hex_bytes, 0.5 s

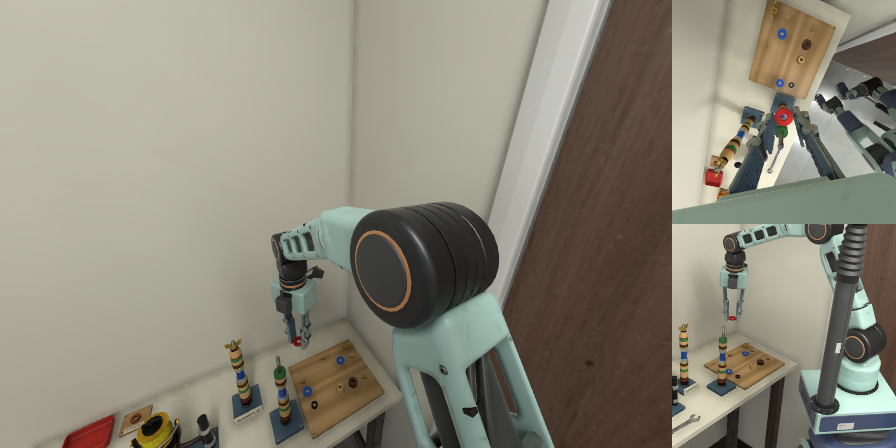R -101 512 445, 0 100 1, 89 0 -45, 29. Base. Camera 800, 0 38 93, 100 0 0

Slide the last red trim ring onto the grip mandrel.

5E46F47C07F97FD377DB8800800800
